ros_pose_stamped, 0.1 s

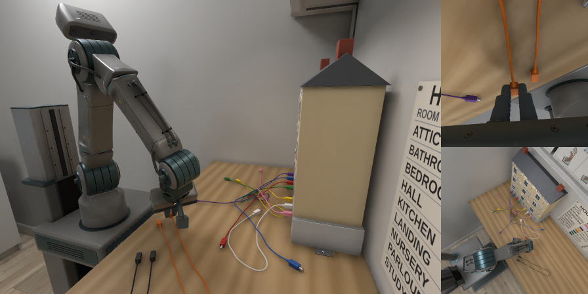R 358 -39 922, -43 42 -80, -71 -71 0, 11. Base. Camera 680 -521 1268, -31 91 -26, 95 32 -2
pose: {position: {x: 0.3576, y: -0.0390, z: 0.9218}, orientation: {x: -0.876, y: 0.362, z: 0.295, w: 0.120}}
gripper: {position: 0.0107}
base: {forward: 0.0000, left: 0.0000, turn_left: 0.000}

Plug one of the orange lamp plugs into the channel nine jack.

pose: {position: {x: 0.3775, y: -0.0395, z: 0.9513}, orientation: {x: -0.849, y: 0.421, z: 0.287, w: 0.140}}
gripper: {position: 0.0000}
base: {forward: -0.0001, left: 0.0000, turn_left: 0.000}
